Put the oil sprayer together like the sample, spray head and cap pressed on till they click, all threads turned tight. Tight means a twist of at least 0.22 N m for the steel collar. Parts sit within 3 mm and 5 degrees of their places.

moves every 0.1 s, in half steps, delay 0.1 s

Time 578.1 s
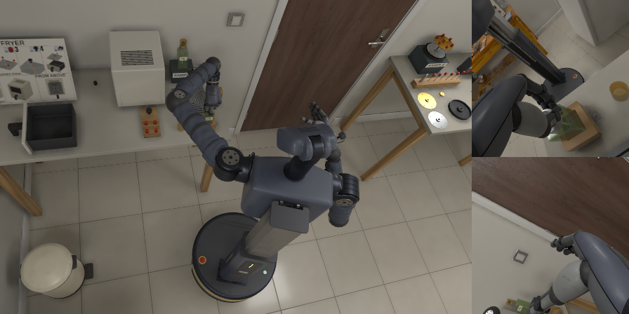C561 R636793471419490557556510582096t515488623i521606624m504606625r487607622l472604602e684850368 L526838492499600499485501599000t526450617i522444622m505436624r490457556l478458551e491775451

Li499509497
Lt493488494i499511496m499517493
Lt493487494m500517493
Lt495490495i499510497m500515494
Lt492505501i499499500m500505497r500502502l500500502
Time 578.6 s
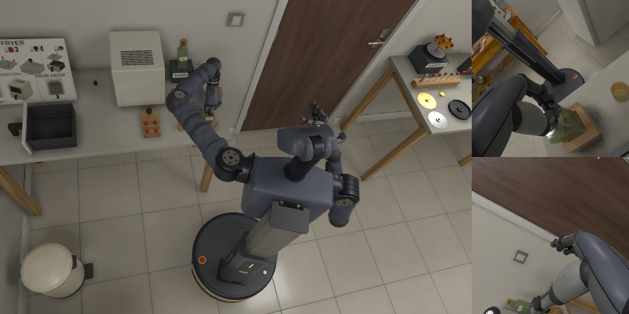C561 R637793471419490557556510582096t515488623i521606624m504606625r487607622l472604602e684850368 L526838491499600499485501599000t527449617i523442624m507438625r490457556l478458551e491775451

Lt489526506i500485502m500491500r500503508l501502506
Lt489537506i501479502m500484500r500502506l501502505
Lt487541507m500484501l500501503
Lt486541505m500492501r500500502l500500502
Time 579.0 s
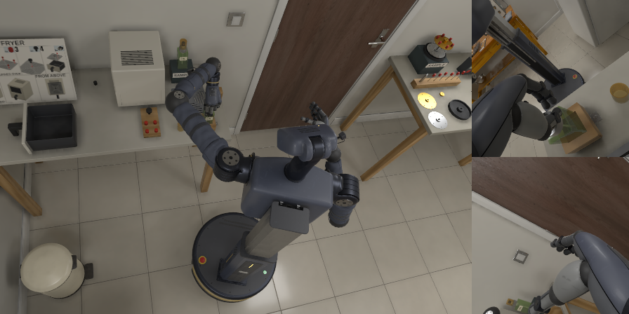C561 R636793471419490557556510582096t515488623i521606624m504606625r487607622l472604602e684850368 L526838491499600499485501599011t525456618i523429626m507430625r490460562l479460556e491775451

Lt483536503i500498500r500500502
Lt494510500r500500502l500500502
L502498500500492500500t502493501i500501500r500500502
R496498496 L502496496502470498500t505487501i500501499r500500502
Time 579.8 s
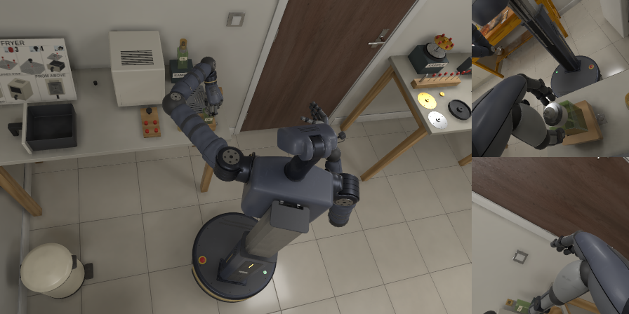C561 R636793471419490557556511582096t515488623i521606624m504606625r487607622l472604602e684850368 L528838492500600500454500589047t515485624i523422625m507422626r490459566l479460559e488776448

L500498500500468500500e483494485
L500500498500482498500
R502498498 L502500500
R502500500
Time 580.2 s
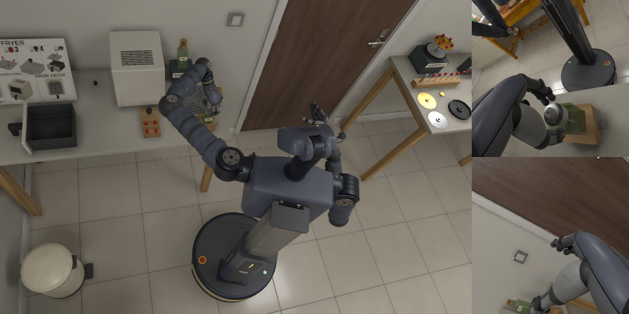C561 R636793471419490557556511582096t515488623i521606624m504606625r487607622l472604602e684850368 L528837492500600499438501579047t515484624i523422625m507422626r490460566l479461560e485776445

hold
Lt500494500i500506500m500507500
Lt500488500i500511500m500513500
Lt500489500i500512500
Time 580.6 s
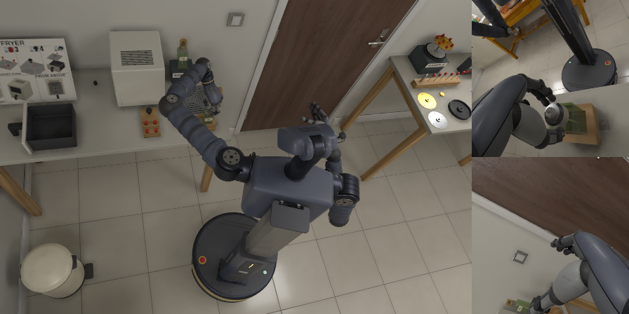C561 R637793471419490557556511582096t515488623i521606624m504606625r487607622l472604602e684850368 L528838492501600500438501578040t515481624i523426625m507426626r490460566l479461560e485776445

Lt500502500i500501500m500501499
Lt501489497i499503499m499505497r500500499l500500499
Lt502474492i499509497m499511495r500500497l500500497
Lt504462486i498517495m499517493
Lt503465487r500500497l501500497
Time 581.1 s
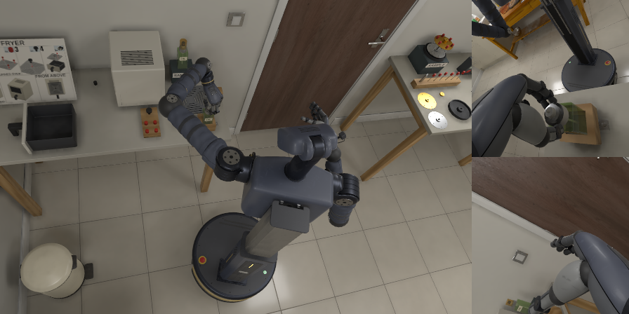C561 R637793471419490557556511582096t515488623i521606624m504606625r487607622l472604602e684850368 L528838492501600500438501579033t515478624i524430625m506431625r490460565l479461558e485776445

Lt503465487i498519494m500519493r500500497
Ll501499498
L500500500500506500500m500518493r500500497l500500498
L500500500500522500500
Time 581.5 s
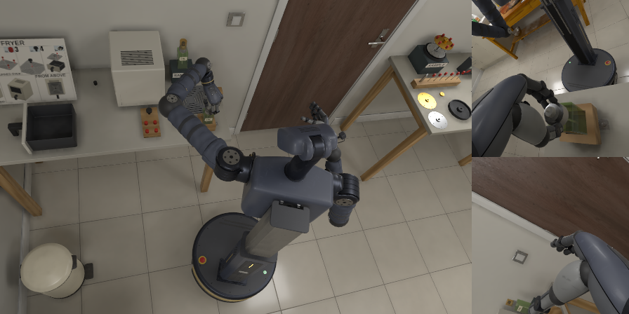C561 R637793471419490557556511582096t515488623i521606624m504606625r487607622l472604602e684850368 L528838492501600500438501578031t515477624i525430625m506431625r490460561l479461555e485776445

L500500500500534502500i497518495r500499497l500500498
L500500500500542502500
L498500498500544500500
L498500498500538500500t497464487m500515494r500499498l500499499
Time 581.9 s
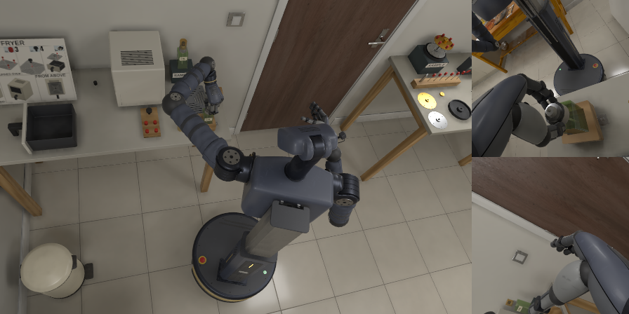C561 R637793471419490557556511582096t515488623i521606624m504606625r487607622l472604602e684850368 L529838493500600500456500590031t520477624i524430625m506433625r490459558l479460553e488776448

L496500498500528500500
hold
Lt496465487i499520494m500513495r499499499l500499499
hold
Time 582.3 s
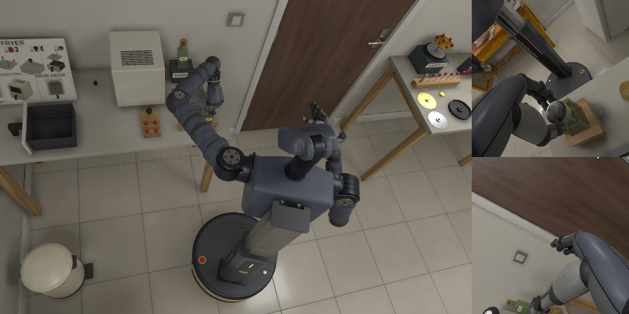C561 R637793471419490557556511582096t515488623i521606624m504606625r487607622l472604602e684850368 L529838493501600500475501597029t520476624i523429625m506434624r490458556l478459552e491776451

hold
L498500498500500500500t495465487
hold
Lt494465486r500499500
hold
R502494500500498500500 L496500498500500500500t495475492i499514496m500509497
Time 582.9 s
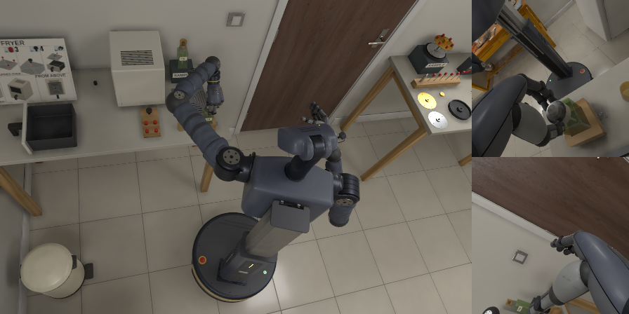C561 R637793471419490557556511582096t515488623i521606624m504606625r487607622l472604602e684850368 L529838493501600500474501597029t519476624i524429625m506434625r490457556l478459551e491776451

R518480501500492500500 L496500498500492502500t499493498i500504499m500503499r500501500
R538464502500486500500 L494500496500486502500t501501500i500499500m500499500
R558450504500480500500 L496500496500490500500t501502500i500498500m500498500
R570438504500476500500 L498496498t501502500i500496500m500496500
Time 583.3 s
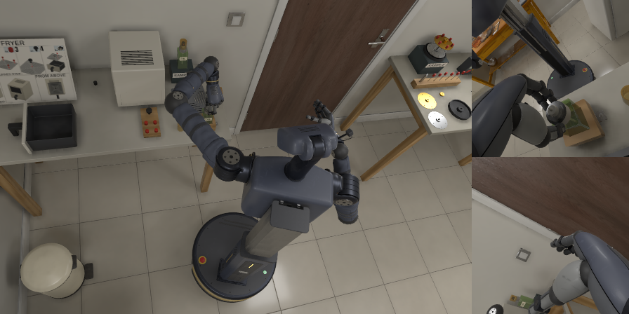C561 R642788471415490551550511586096t515488623i521606624m504606625r487607622l472604602e694845370 L528837493500600500468501595033t518479624i524428625m506433625r490458556l478459551e490776450

R570436504500476500500 L500480500t501503500i500496500m500495500
R564440504500476500500 L500464500t498506500i500495500m500490500r500501502l501502503
R562442504500478500500e575396489 L498452492t497504500i500497500r500502506l501502505
R563442506500480502500e531452508 L497440480t497502500i500499500m501496500r500501505l500501504
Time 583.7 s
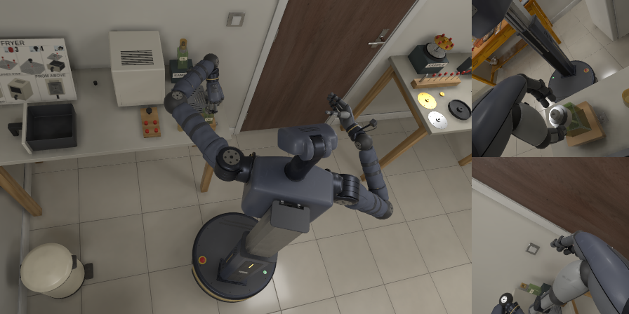C561 R657775472407491535534511593096t515488623i521606624m504606625r487607622l472604602e721821370 L528832492500600499467501595045t518484624i524423625m506424625r490459558l478460553e489775449

R563442506500478502500e504492530 L496436470t498500500l500500502
R566436504500474500500 L491456448r500500502l500500502
R572430503500472500500 L488478429r500500502
R570432504500472502500 L490488435r500500502e461492456
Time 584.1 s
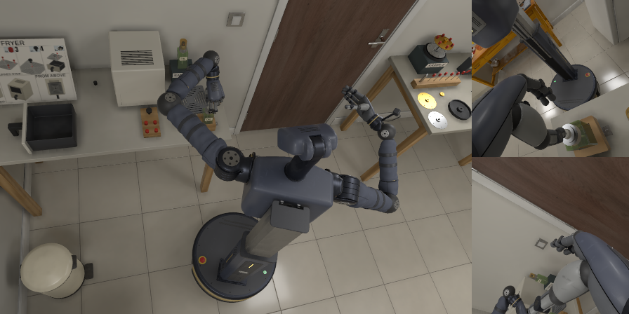C561 R669764473403491521520511597096t515488623i521606624m504606625r487607622l472604602e725814375 L527822486500600500467500595047t516485624i524422625m507422625r490459562l478461556e483771444

R562436502502474502500 L493492454r500500502l501500502
R548452503502480500500 L497498476r500500502
R534470506500488500500 Lr500500502
R518486505498494500500 Ll500500501
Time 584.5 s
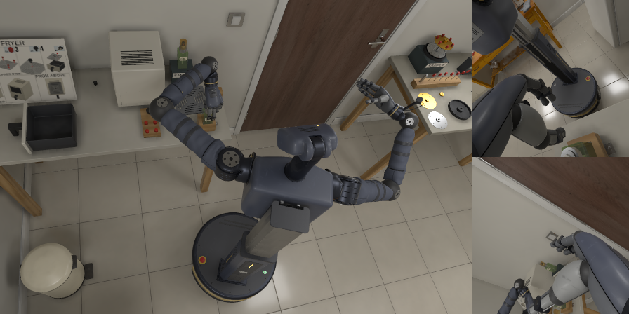C561 R683750472400490502501510599096t515488623i521606624m504606625r487607622l472604602e726808387 L525820475500600500467500595047t516485624i524422625m507423625r490459565l479461559e477770437

L500500500500500500500
hold
R498500498
hold
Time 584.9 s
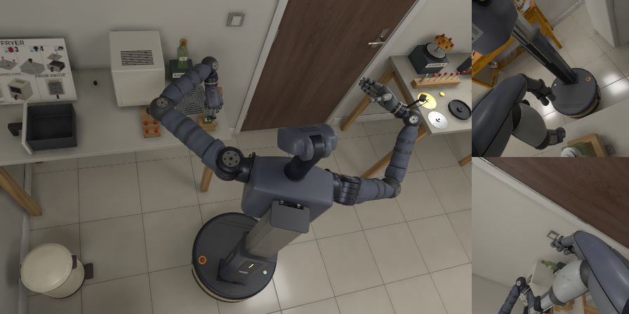C561 R685748473400490500499511599096t515488623i521606624m504606625r487607622l472604602e726807390 L525820475500600500467500595047t516485624i524422625m507423625r490459566l478461559e477770437

B499500504
B497500512
B495500522
R496498498 L496498498 B493500531
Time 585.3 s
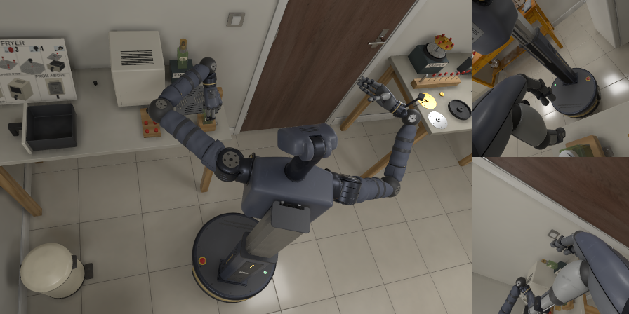C561 R683749474400490499498511599096t515488623i521606624m504606625r487607622l472604602e726807391 L524820474500600500466500594047t516485624i524422625m507423625r490459566l478461559e476770435

B491500539
L496500498 B489500547
R498500498 B488499555
R498500498 B487499561
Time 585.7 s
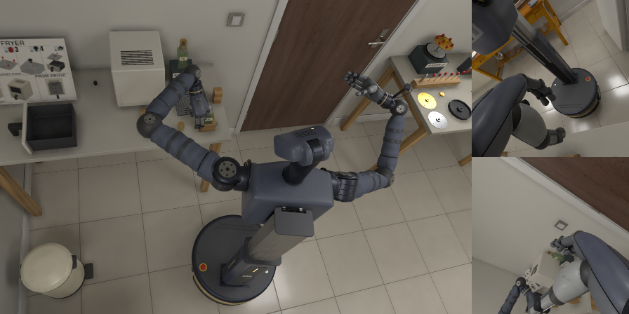C561 R667748480401490486485511598096t515488623i521606624m504606625r487607622l472604602e721807401 L509820459500600500454500589047t516485624i524422625m507423625r490459566l478461559e468770417

B485499566
R498498500 L500500498 B483499570
B482499576
B482499579
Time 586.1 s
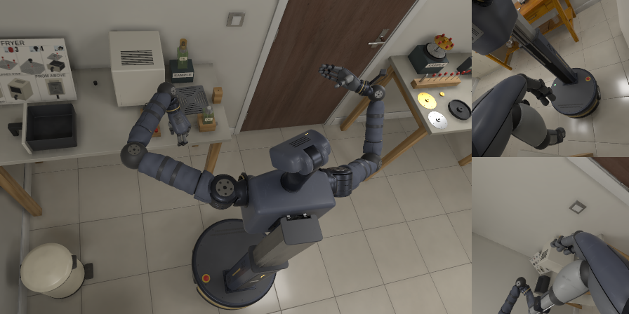C561 R644749485405490469468511594096t515488623i521606624m504606625r487607622l472604602e710807419 L492820437500600500439501580047t516485624i524422625m507423625r490459566l478461559e459770385

B482498582
B481498584
B481498583
L500498498 B481498581
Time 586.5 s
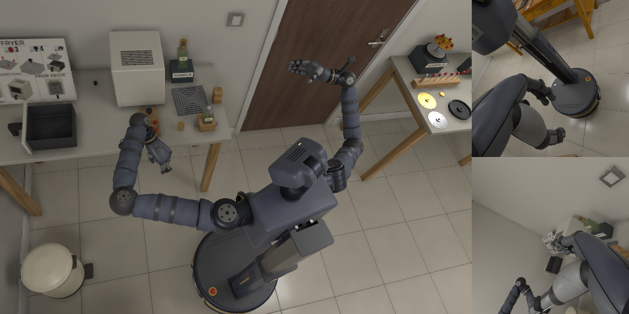C561 R612748485416490447446511584096t515488623i521606624m504606625r487607622l472604602e692807437 L476820402501600500422500562047t516485624i524422625m507423625r490459566l478461559e456770343

B481498580
B482498578
B483498574
B484499570
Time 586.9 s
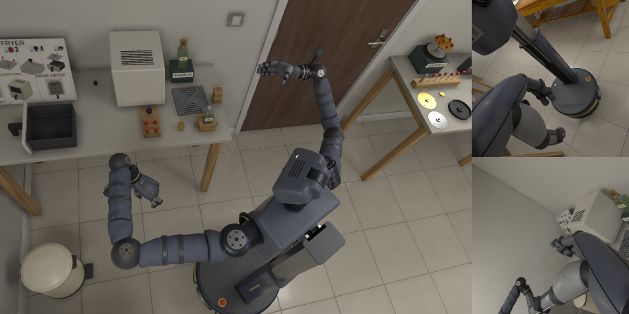C561 R581748477431490428428511568096t515488623i521606624m504606625r487607622l472604602e670807450 L470820363501600500409500542047t516485624i524422625m507423625r490459566l478461559e464770302

B485499565
L502500502 B486499559
B488499553
B490499545
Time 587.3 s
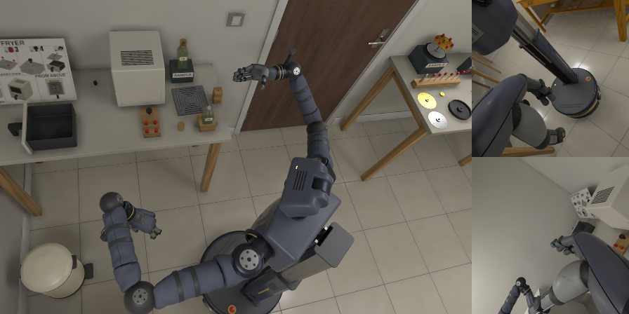C561 R558748466447490416415511552096t515488623i521606624m504606625r487607622l472604602e650807456 L471820332500600500403500523047t516485624i524422625m507423625r490459566l478461559e478770270

B492499538
B493499529
R502500502 L500500504 B495499521
R504500502 B497499512
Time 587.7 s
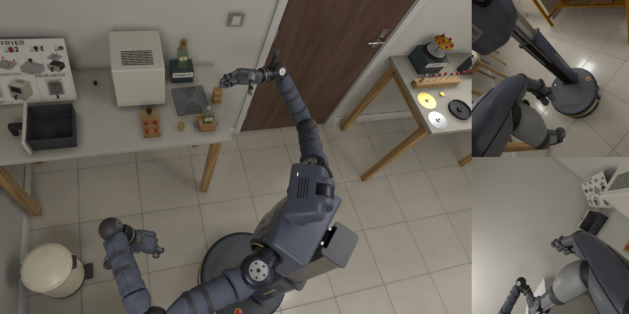C561 R544748456458490410410511541096t515488623i521606624m504606625r487607622l472604602e638807458 L475820312500600500401500510047t516485624i524422625m507423625r490459566l478461559e489770253

R504500504
hold
hold
hold
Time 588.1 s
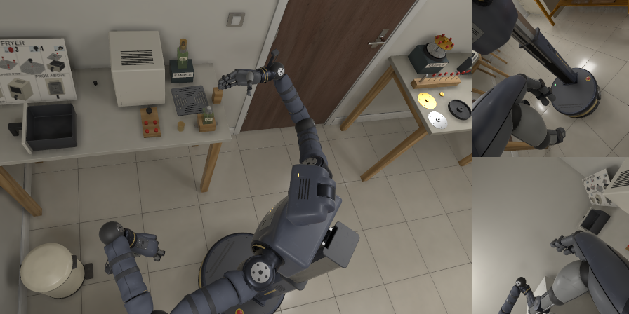C561 R544748455459490409409511540096t515488623i521606624m504606625r487607622l472604602e637807459 L476820311500600500400500509047t516485624i524422625m507423625r490459566l478461559e491770251

hold
B500500500
B503500501
B510500502
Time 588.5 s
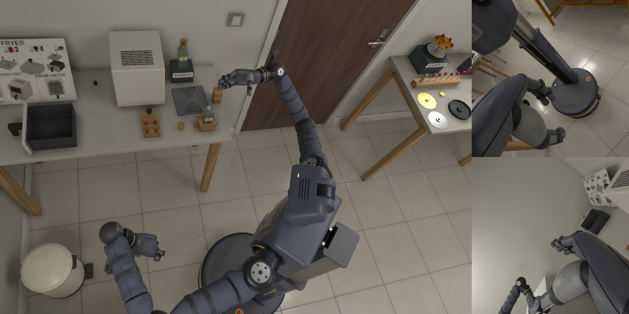C561 R544748455459490409409511540096t515488623i521606624m504606625r487607622l472604602e637807459 L476820311500600500400500509047t516485624i524422625m507423625r490459566l478461559e491770251

B519500505
B528500509
B537501514
B544501516
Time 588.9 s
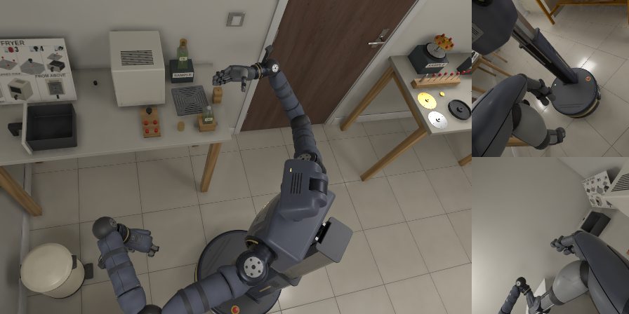C561 R536748460459490409409511540096t515488623i521606624m504606625r487607622l472604602e630807463 L469820315500600500400500509047t516485624i524422625m507423625r490459566l478461559e485770255

B550501515
B556501515
B562502517
B566502517
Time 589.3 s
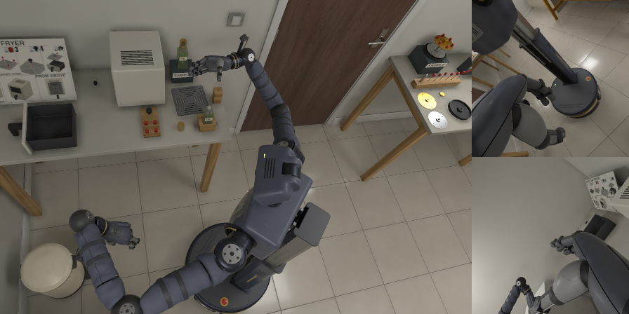C561 R511748469463490408407511536096t515488623i521606624m504606625r487607622l472604602e607807475 L450820321500600500400500504047t516485624i524422625m507423625r490459566l478461559e470770261

B568502516
B570502516
B571502516
B571502515
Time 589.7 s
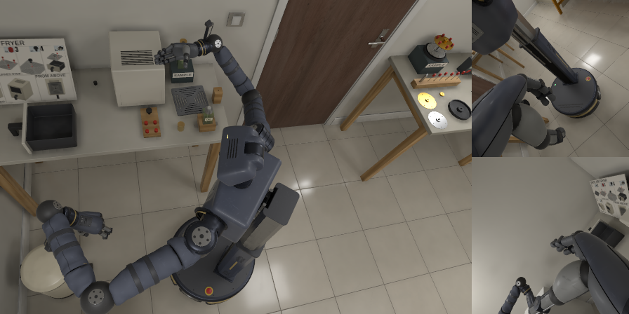C561 R478748479468490406405511531096t515488623i521606624m504606625r487607622l472604602e574807490 L425820329500600500400500499047t516485624i524422625m507423625r490459566l478461559e449770270

B569502515
B566502514
B563501512
B558501511
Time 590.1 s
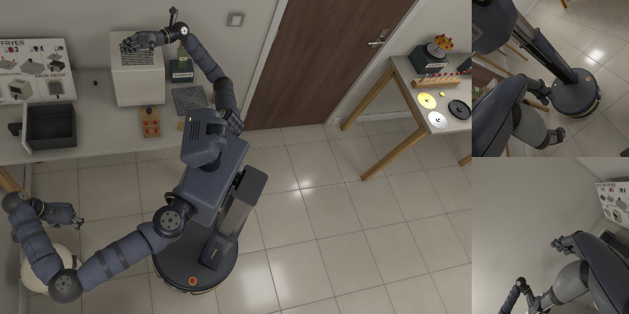C561 R445749488473490404404511526096t515488623i521606624m504606625r487607622l472604602e541807504 L400820335501600500400501494047t516485624i524422625m507423625r490459566l478461559e427770277

B552501511
B545501511
B539501508
B531501506
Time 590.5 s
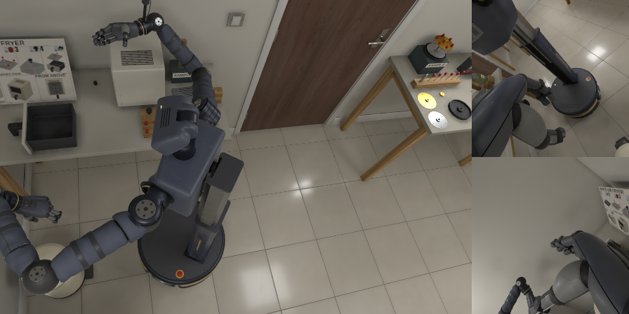C561 R421749494476490403403511523096t515488623i521606624m504606625r487607622l472604602e515807514 L381820340501600500400501491047t516485624i524422625m507423625r490459566l478461559e409770283

B522501503
B513500501
hold
B501500495
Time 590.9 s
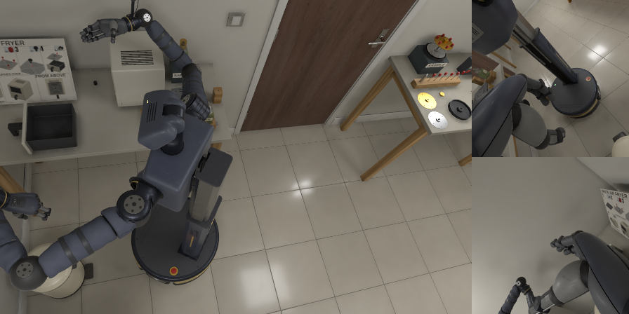C561 R412749497477490403403511522096t515488623i521606624m504606625r487607622l472604602e504807517 L374820342501600500401501490047t516485624i524422625m507423625r490459566l478461559e401770286

B499500487
B500500477
R500502504 L498500504 B500500467
B500500457
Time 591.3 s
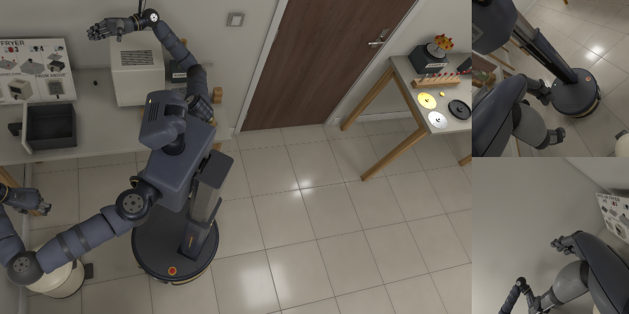C561 R418748499473490404404511526096t515488623i521606624m504606625r487607622l472604602e509807517 L373820346500600500400500494047t516485624i524422625m507423625r490459566l478461559e397770290

B500500449
L502498502 B500500442
R504498500 B500500435
B500500429
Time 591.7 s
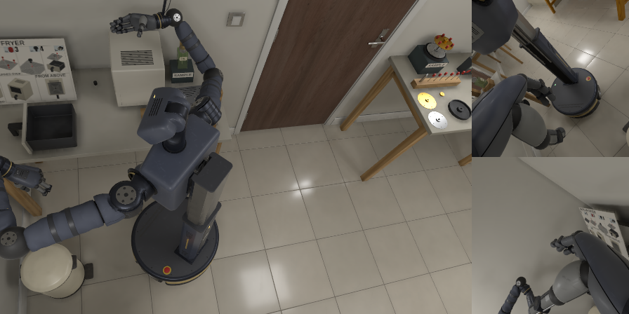C561 R436748511460490409409511539096t515488623i521606624m504606625r487607622l472604602e529807515 L369820366500600500400500508047t516485624i524422625m507423625r490459566l478461559e385770306

B500500425
B500500422
R502500500 L502500500 B500501420
B500501419
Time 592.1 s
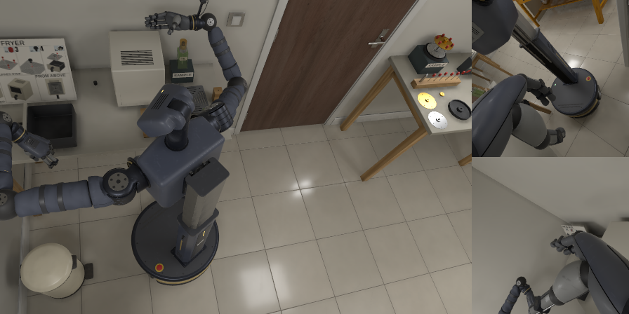C561 R470748524438490422422511561096t515488623i521606624m504606625r487607622l472604602e557807506 L369820400501600500406500533047t516485624i524422625m507423625r490459566l478461559e370770335

B500501419
B501501420
B501501423
R500500500 B500501426
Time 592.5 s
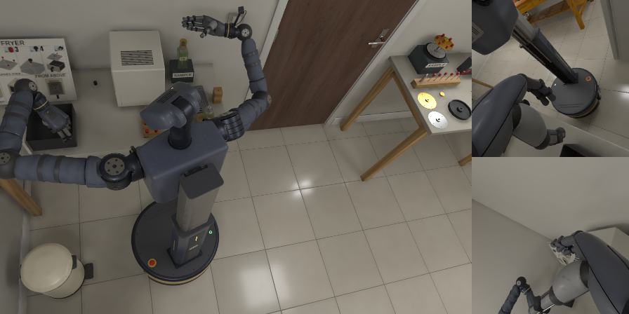C561 R505748527421490439439511578096t515488623i521606624m504606625r487607622l472604602e585807489 L377820432500600500416500555047t516485624i524422625m507423625r490459566l478461559e363770368

B500501431
B500501438
B500501445
B500501452
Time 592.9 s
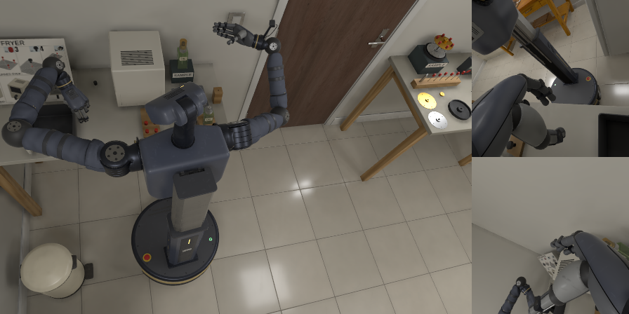C561 R531748524412490454454511588096t515488623i521606624m504606625r487607622l472604602e605807469 L388820454500600500428500569047t516485624i524422625m507423625r490459566l478461559e362770397

R496500500 L498500498 B501501461
B501501470
B501501479
L498500498 B500501489
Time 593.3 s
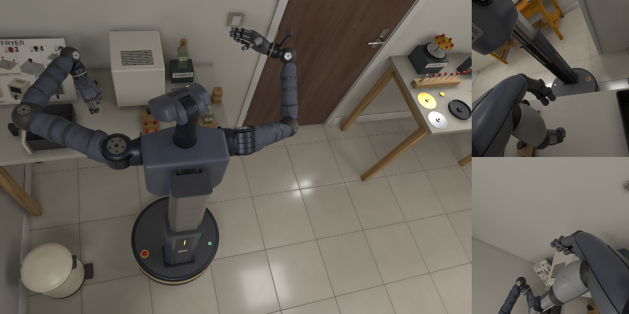C561 R549748520406490466465511593096t515488623i521606624m504606625r487607622l472604602e615807456 L398820468500600500437500578047t516485624i524422625m507423625r490459566l478461559e365770414

R496498498
R496498498
hold
hold
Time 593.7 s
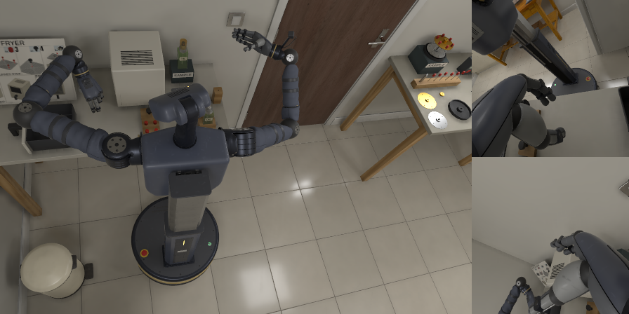C561 R550748519406490467467511594096t515488623i521606624m504606625r487607622l472604602e617807454 L399820469500600500438500578047t516485624i524422625m507423625r490459566l478461559e366770417

hold
hold
hold
hold
L500500500500484500500 B500500500
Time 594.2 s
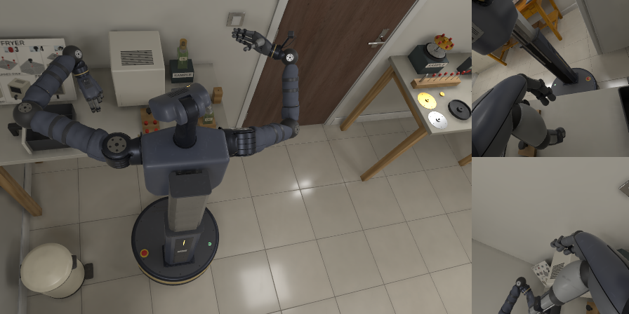C561 R550748519406490467466511594096t515488623i521606624m504606625r487607622l472604602e616807454 L399820469500600500438500578047t516485624i524422625m507423625r490459566l478461559e366770416

L500500500500466500500
L500500498500444500500
L500500498500426500500
L500500498500418500500
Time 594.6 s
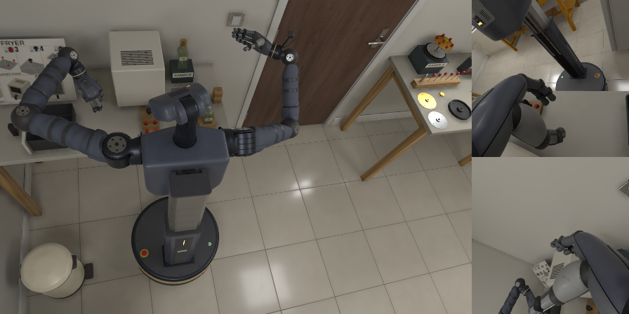C561 R550748519406490467466511594096t515488623i521606624m504606625r487607622l472604602e616807454 L399820469500600500421500561047t516485624i524422625m507423625r490459566l478461559e364771412

L498500498500416500500
L500498500500416500500
L500498500500418500500
L500500500502426500500
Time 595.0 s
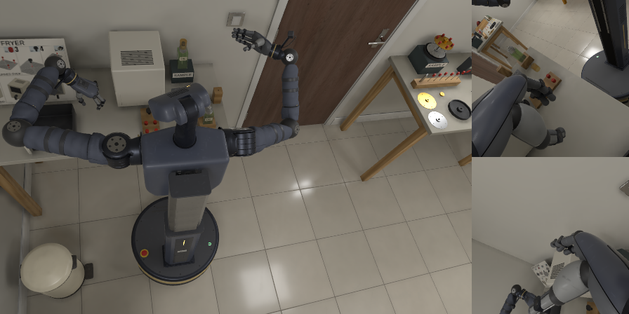C561 R550748519406490467466511594096t515488623i521606624m504606625r487607622l472604602e616807454 L399820469500600499400500504047t516485624i524422625m507423625r490459566l478461559e362772397

L500500502502438500500t499496500i500504500m500504500
L495506520500456500500t499495500i500505500
L487512545500470498500t500495500i500505500m500504500
L480520569500472500500t500496500i500504500m500504500
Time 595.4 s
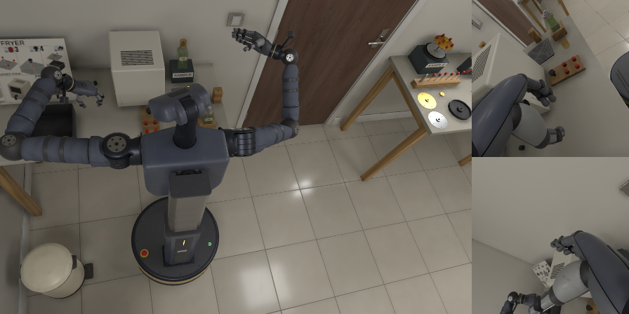C561 R550748519406490467466511594096t515488623i521606624m504606625r487607622l472604602e616807454 L398820469500600500408500461043t515483624i524425625m507425625r490459566l478461559e362773386

Re500500500 L477528584500468500500t500496500i500503500m500504500e501494552
L475534588500464500500t500493499i500504499
L475536588502462502500t500498500i500501500
L479544585502462502500t501491498i499505499m499504499r500500499l500500499
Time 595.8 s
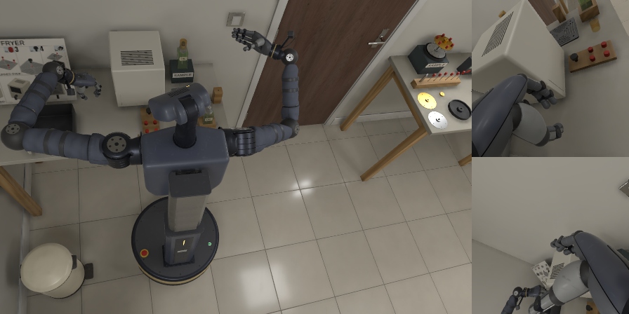C561 R550748519406490467466511594096t515488623i521606624m504606625r487607622l472604602e616807454 L393826487501600499421500439031t515476624i524431625m507430625r490459566l478461559e362772397

L479548583500462500500t500502500i500499500m500500501r500500501l501500500
L479554581500464500500t500503501m500499501r500500501
L481558581502464502500l500500501e516510565
L483560581502462502500m500499500e520506565
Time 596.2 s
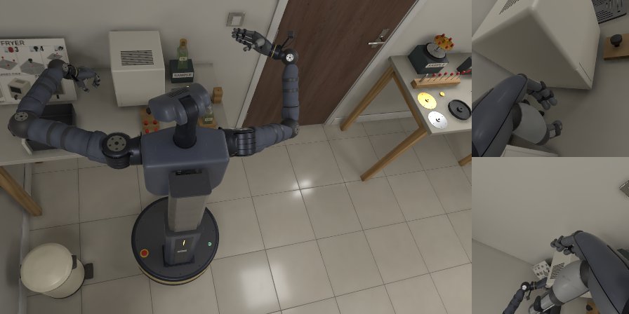C561 R550748519406490467466511594096t515488623i521606624m504606625r487607622l472604602e616807454 L389835503501600499439500421026t515473623i523432625m506431625r490460566l479461559e364775410

L483560579500462502500
L483562577500462502500
L481562577502462502500
L483560575502464502500
